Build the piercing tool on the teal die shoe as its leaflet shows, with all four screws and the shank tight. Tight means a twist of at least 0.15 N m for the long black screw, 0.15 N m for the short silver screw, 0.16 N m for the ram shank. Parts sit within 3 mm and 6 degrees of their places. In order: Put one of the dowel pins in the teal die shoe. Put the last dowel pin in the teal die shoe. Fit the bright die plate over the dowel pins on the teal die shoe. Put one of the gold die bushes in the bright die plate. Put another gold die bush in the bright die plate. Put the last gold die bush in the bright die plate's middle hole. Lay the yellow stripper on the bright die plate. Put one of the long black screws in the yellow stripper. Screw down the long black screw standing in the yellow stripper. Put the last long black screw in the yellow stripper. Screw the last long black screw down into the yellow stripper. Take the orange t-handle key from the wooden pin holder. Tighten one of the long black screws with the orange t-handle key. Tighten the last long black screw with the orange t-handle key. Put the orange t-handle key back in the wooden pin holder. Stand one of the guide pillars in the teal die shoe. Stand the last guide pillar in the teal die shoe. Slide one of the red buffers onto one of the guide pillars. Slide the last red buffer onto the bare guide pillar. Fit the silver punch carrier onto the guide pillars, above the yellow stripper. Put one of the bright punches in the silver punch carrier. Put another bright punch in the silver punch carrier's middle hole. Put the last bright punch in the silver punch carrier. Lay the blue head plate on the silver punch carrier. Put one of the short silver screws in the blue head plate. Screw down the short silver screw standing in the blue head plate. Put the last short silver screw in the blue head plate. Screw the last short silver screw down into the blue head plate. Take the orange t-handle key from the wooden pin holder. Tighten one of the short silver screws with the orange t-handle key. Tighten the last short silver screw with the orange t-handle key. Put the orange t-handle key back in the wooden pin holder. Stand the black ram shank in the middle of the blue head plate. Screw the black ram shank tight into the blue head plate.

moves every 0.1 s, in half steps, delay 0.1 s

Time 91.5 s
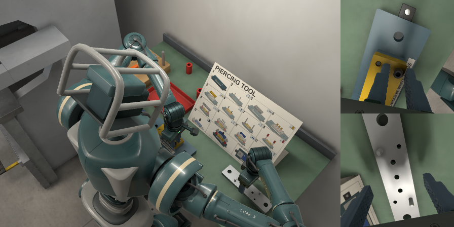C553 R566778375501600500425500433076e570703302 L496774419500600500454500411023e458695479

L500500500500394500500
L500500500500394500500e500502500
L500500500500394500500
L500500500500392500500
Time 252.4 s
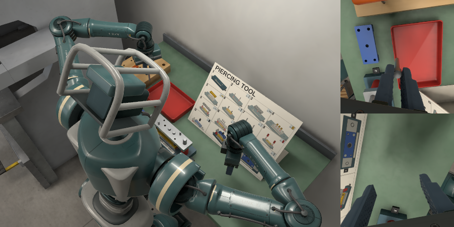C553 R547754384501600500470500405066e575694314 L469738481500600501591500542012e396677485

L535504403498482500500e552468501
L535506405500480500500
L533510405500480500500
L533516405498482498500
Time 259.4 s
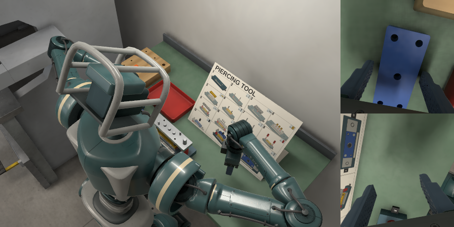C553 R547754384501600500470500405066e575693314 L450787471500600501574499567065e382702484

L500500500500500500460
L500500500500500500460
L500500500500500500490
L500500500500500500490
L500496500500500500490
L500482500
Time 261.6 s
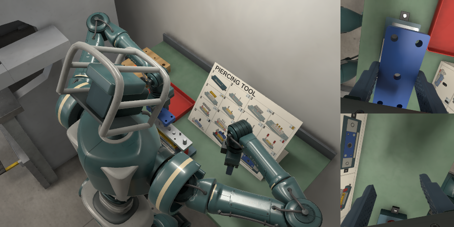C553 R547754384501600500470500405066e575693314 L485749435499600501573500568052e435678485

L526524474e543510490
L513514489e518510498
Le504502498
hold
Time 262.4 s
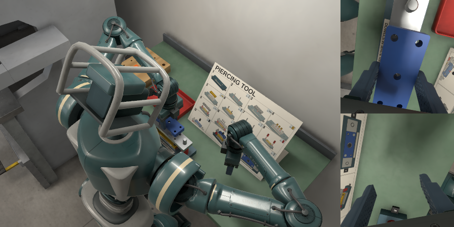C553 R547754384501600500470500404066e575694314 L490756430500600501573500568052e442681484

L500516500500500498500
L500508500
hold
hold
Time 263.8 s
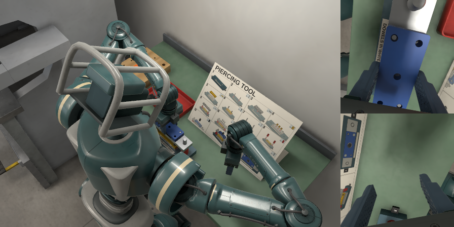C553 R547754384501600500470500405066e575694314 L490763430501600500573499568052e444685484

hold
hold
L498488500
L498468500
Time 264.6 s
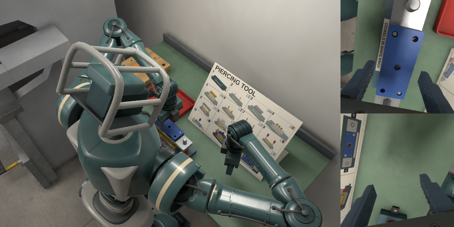C553 R547754384501600500470500405066e575693314 L490754430501600501573499568066e441679484

hold
hold
hold
B496501500
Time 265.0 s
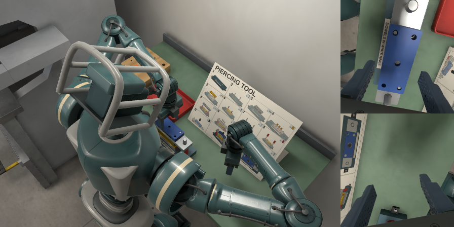C553 R547754384501600500470500405066e575693314 L490752430501600500573499568066e441678484

B483502500
B468502499
B459503499
B461503499
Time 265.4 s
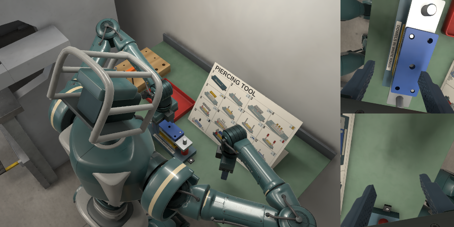C553 R538754376501600500470500405066e567693306 L482752422500600500574499568066e433679475

B471503500
L504502504
hold
hold
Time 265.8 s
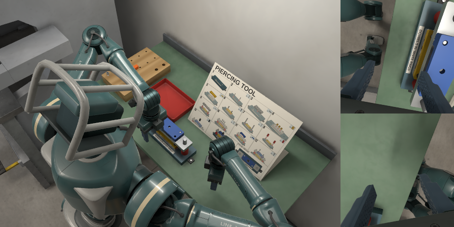C553 R533754371501600500470501405066e561693300 L476752416501600501574499568066e427678470

hold
hold
hold
hold
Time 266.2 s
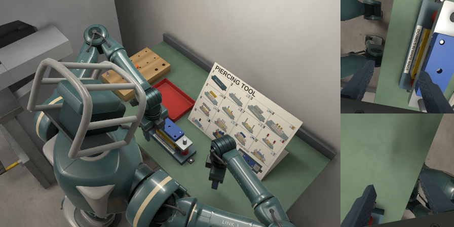C553 R533754371501600500470500405066e561693301 L476752417501600501574499568066e427679470

L493488515500502500500
L483476533500506500460
L471472558500510500500
L461472577500512500500
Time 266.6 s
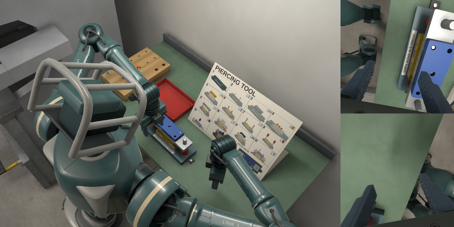C553 R533754371501600500470500405066e561693301 L473748424501600500576499565056e418678473

L456474588500512500500
L453478592500514502500
L453480594500514502500e401512501
L453482594502514500500e408512494
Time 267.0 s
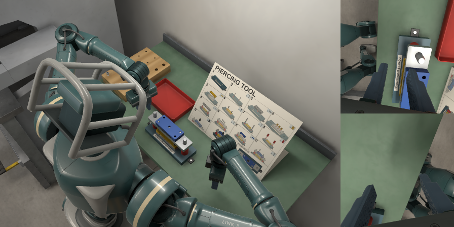C553 R533754371501600500470500405066e561693300 L463743444501600500583500556026e394681475

L453486594502514500500e417520490
L453490596500514502500e429520487
L453492596500514502500
L453494596502514500500
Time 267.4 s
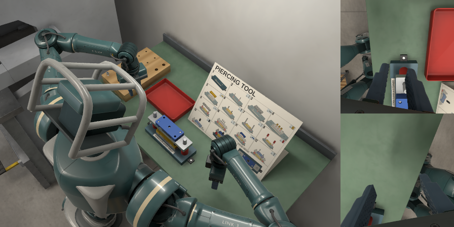C553 R533754371501600500470500405066e561693300 L452741466500600499588500547026e377686473

L453496596502514500500
L453500596502514502500
L455504596502514502500
L455508594502514500500
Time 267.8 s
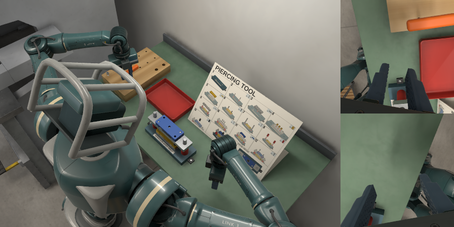C553 R533754371501600500470500405066e561693300 L441740487500600500593500537026e369690470

L453512594502514500500
L453518594500514500500e494502497
L455526594500514500500
L457532590502514500500
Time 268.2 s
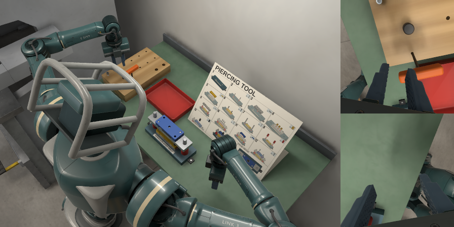C553 R533754371501600500470501405066e561693300 L431744508501600499596500527026e366692469

L460546585502514502500
L465558579502512500500
L470574566502512500500
L477584550502510500500
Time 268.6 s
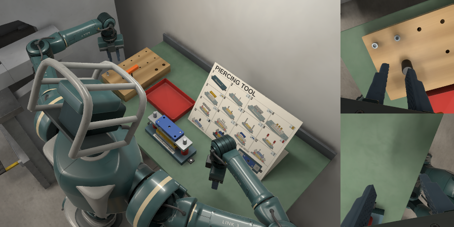C553 R533754371501600500470500405066e561693300 L422757525500600499598500518026e370695471

L489578531502508500500
L497566514
L502550504502502500500
L502536500
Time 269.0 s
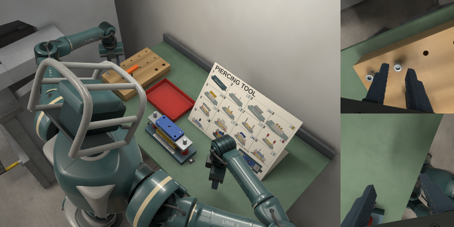C553 R533754371501600500470500405066e561693300 L420772529500600500599500514026e373700473

L502520500
hold
hold
hold
hold
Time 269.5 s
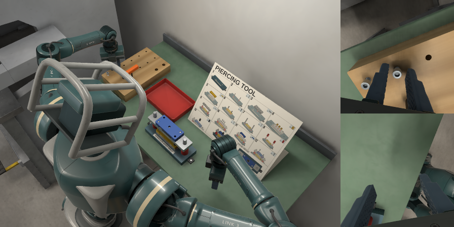C553 R533754371501600500470500405066e561693301 L420774529500600500599500514026e374701473

L500500500500500500474
hold
hold
hold
hold
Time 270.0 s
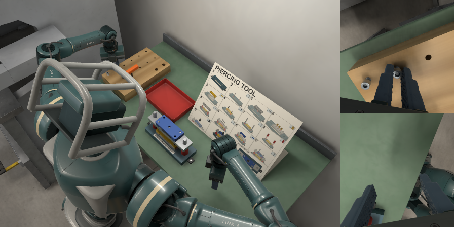C553 R533754371501600500470500405066e561693301 L420774529500600500599500514012e374701473

hold
L500496500
L500482500
L500464500
L500452498500498500500e492480495
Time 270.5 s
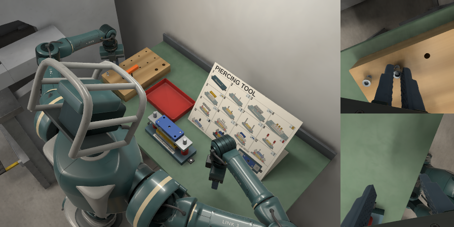C553 R533754371501600500470500405066e561693301 L420770529500600500599500514012e373700473

L503442494500496500500e494476497
L509428485500490500500
L519414474500482500500
L530414457500478500500
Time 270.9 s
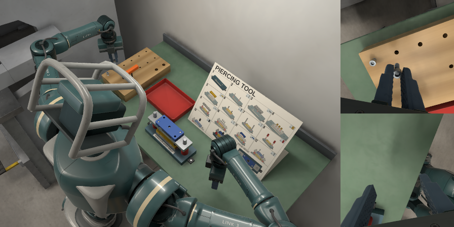C553 R533754371501600500470500405066e561693301 L422757527500600501598500520012e371696472

L540426441498474500500
L549440428498472500500
L554452421498470500500
L558464417498470500500e508480501
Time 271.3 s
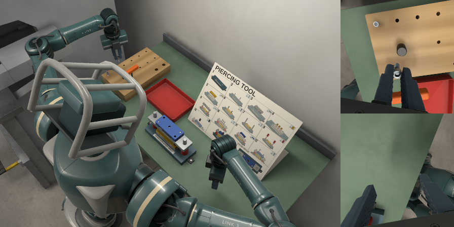C553 R533754371501600500470500405066e561693301 L433740511500600501591500542012e370691471

L560474413498470500500e516478503
L560480411500468500500
L560486411500468500500
L560492411498468500500
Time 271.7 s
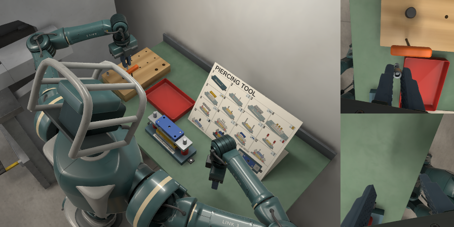C553 R533754371501600500470500405066e561693301 L446735491499600501578500562012e374686472

L560496411498468500500
L560500411498468500500e549474509
L560502411498468498500
L562504411500468498500
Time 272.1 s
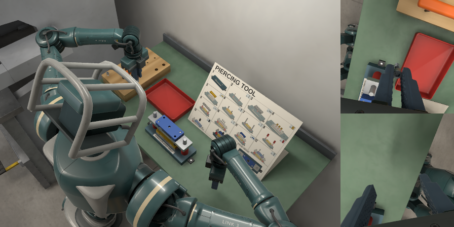C553 R533754371501600500470500405066e561693301 L460735471500600500561500579012e385681474

L562508411500468500500
L560512411498468500500
L560514411498468498500e581476495
L560514413500468498500
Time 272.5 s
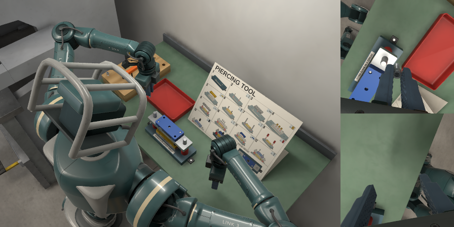C553 R533754371501600500470500405066e561693301 L473738451500600500540500592012e403677474

L560516413500468500500
L560522413500468500500
L558526415500468498500
L556528417500470498500
